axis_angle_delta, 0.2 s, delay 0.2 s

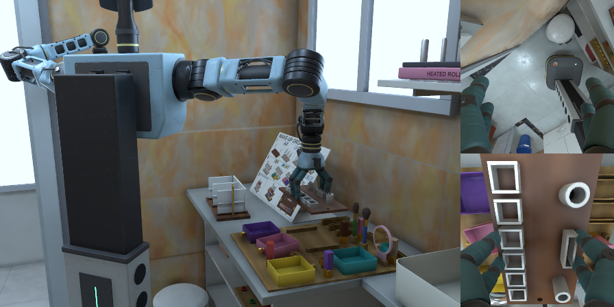R 284 -489 170, 0 0 -100, 59 -81 0, 83, tips 19 -48 131, 19 51 132, -19 51 131, -19 -49 131. L 353 334 451, 0 0 -100, 0 -100 0, 112, tips 19 66 131, 19 -66 131, -19 -66 131, -19 66 131. Base. Camera -952 -696 568, 91 35 -21, 36 -93 -1

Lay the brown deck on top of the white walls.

right position: 5.0 9.8 1.1; rotation: 0.53 -0.77 0.35 0.1; gripper: 6.8; thumb: 0.0 2.9 -0.3; index: 0.0 -4.5 -0.7; middle: 0.0 -4.5 -0.6; ring: 0.0 4.4 -0.8
left position: 0.1 0.1 0.0; rotation: -0.84 -0.54 0.05 0.1
base: 0.0 0.0 0.0
